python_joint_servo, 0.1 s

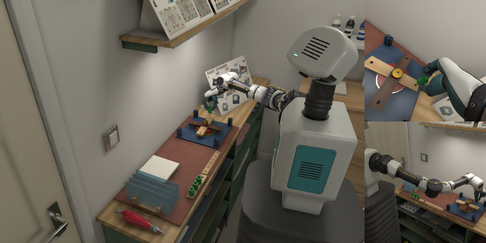R joints 16 64 59 73 -57 -22, 412 -703 133, -1 0 -100, 99 -16 -1, 16, tips 15 31 124, 24 63 126, 6 62 125, -10 43 56, -22 42 51. Torso joints 443. Base. Camera 139 734 970, 25 -81 -54, -96 -29 -1
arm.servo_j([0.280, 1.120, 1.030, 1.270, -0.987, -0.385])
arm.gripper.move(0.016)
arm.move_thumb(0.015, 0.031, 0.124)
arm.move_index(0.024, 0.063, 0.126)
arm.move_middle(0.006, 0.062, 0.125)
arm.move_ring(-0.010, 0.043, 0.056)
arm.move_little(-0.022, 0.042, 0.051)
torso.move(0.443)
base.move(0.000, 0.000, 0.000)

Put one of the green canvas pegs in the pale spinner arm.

arm.servo_j([0.316, 1.095, 0.965, 1.257, -0.974, -0.428])
arm.gripper.move(0.002)
arm.move_thumb(0.017, 0.045, 0.120)
arm.move_index(0.023, 0.055, 0.123)
arm.move_middle(0.006, 0.056, 0.123)
arm.move_ring(-0.010, 0.043, 0.055)
arm.move_little(-0.021, 0.042, 0.051)
